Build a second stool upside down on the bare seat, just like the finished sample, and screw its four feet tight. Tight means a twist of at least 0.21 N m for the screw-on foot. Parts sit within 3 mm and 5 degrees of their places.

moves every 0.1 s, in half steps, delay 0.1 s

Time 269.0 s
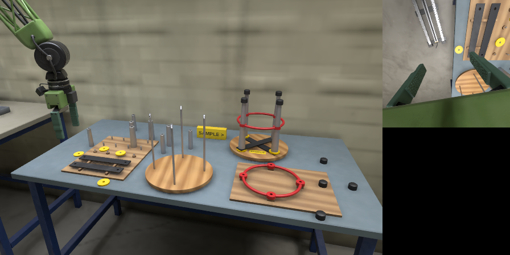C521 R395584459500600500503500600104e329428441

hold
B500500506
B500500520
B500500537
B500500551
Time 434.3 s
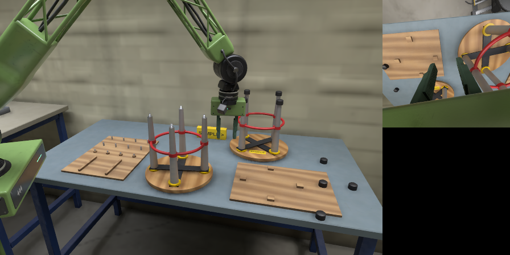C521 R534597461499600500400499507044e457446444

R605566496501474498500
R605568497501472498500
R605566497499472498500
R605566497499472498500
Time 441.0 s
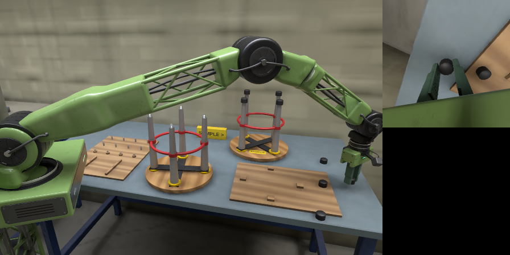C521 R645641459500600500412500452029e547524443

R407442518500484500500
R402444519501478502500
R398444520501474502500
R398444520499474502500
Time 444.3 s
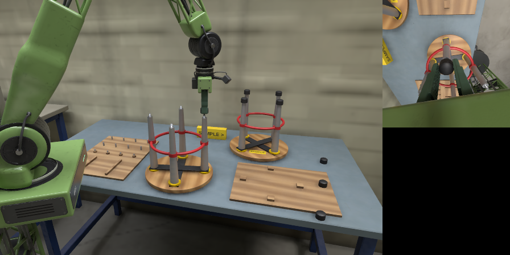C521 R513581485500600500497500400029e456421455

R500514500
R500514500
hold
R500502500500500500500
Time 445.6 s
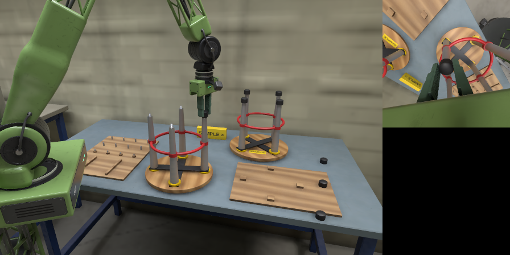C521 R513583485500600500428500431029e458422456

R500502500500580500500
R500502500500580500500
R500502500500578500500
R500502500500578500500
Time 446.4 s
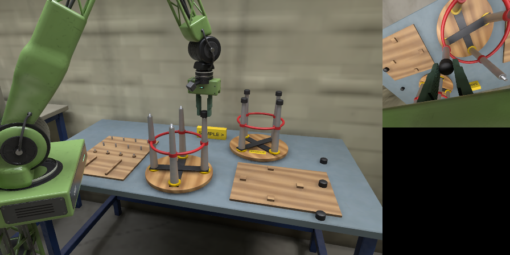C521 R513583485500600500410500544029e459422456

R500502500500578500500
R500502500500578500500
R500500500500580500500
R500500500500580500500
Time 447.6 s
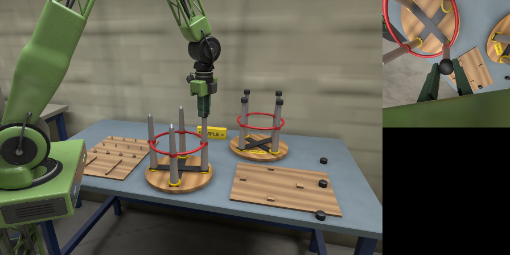C521 R513584485500600500565500576029e459422456

R500502500500578500500
R500502500500578500500
R500502500500578500500
R500500500500580500500
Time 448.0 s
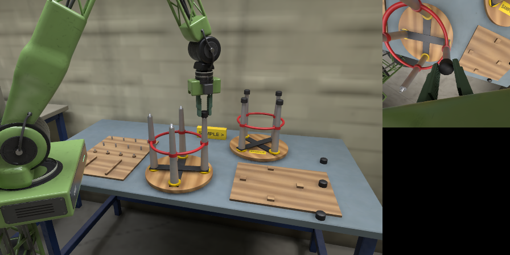C521 R513584485500600500597500526029e459422456

R500500500500580500500
R500502500500578500500
R500502500500578500500
R500502500500578500500
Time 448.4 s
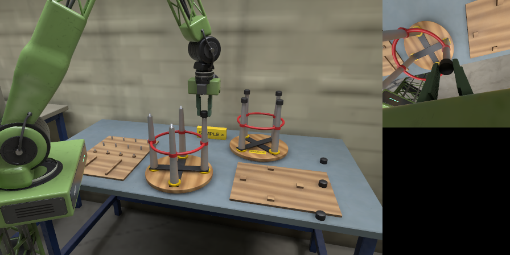C521 R513584485500600500594500465029e459422456

R500502500500578500515
R500502500500558500510
R500500500500524500500
hold
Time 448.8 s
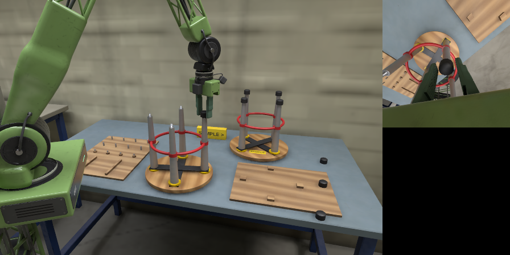C521 R513584485500600500567500426039e459422457

R500500500
R500502500500478500500
R500500500500446500500
R500500500500428500500
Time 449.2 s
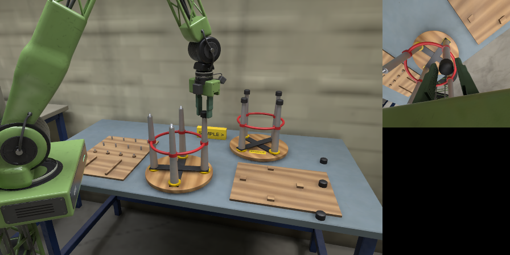C521 R513584485500600500580500440039e459422457

R500500500500422500500
R500500500500420500500
R500500500500422500500
R500500500500422500500
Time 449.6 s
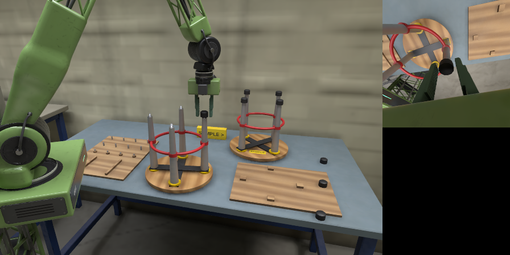C521 R513584485500600500600500496039e459422457

R500500500500422500500
R500500500500422500500
R500500500500422500500
R500500500500422500500
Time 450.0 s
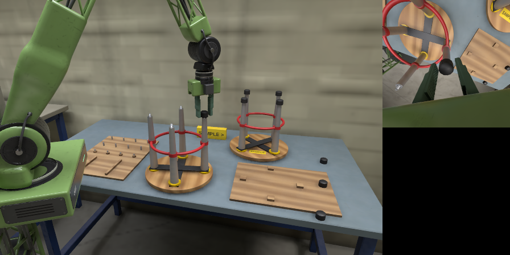C521 R513584485500600500584500554039e459422457

R500500500500422500500
R500500500500422500500
R500500500500422500500
R499500498500420500500
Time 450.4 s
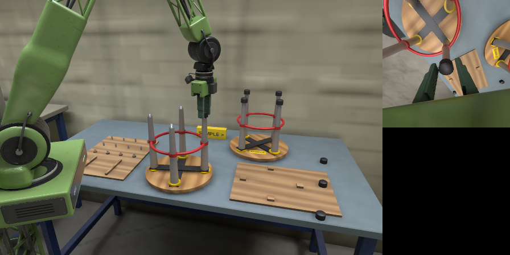C521 R513584485500600500545500589039e459422457

R499500498500420500500
R500500500500422500500
R500500500500422500500
R500500500500422500500
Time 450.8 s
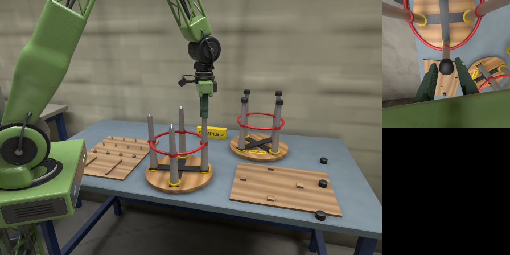C521 R513584485500600500478500597039e459422456

R500500500498422501500
R500500500498422501500
R500500500500422500500
R500500500500422500500
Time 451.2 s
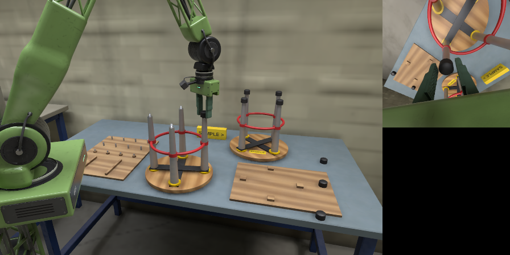C521 R513584485500600500426500567039e459422457

R500500500500422500500
R500500500500422500500
R500500500500422500500
R500500500500422500500
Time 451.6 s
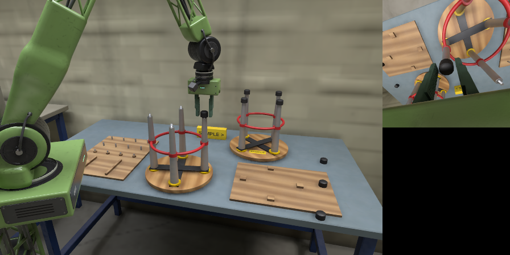C521 R513584485500600500402500521039e459422457

R502500499500422500500
R500500500500422500500
R501500502500420500500
R500500500500420500500
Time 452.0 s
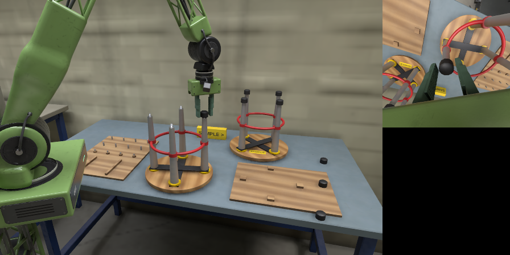C521 R513584485500600500411500454039e459422457

R500500500500422500500
R500500500500422500500
R500500500500422500500
R500500500500422500500
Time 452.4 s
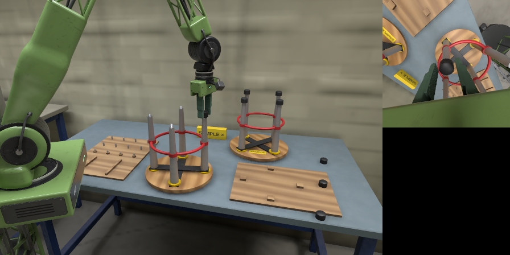C521 R513584485500600500447500415039e459422457

R500500500500422500500
R500500500500422500500
R500500500500424500500
R500500500500450500500
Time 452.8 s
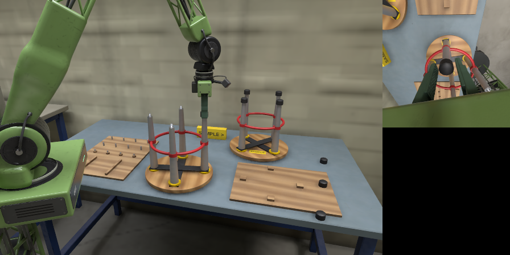C521 R513584485500600500505500400039e459422457

R500500500500480500500
hold
hold
R500500500500502500486
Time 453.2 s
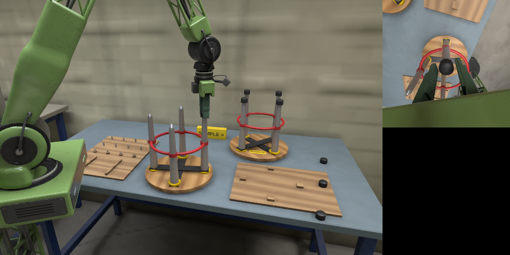C521 R513584485500600500521500402039e459422457

hold
hold
R500500500500500500492
R500500500500502500500
